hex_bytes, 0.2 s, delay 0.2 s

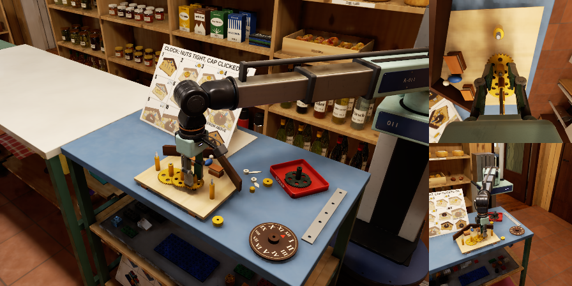R -54 557 729, 0 100 0, -61 0 -79, 28. Base. Camera 621, 0 53 85, 100 0 0

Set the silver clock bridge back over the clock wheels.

8527D97067FF7FE96C9A8800800800
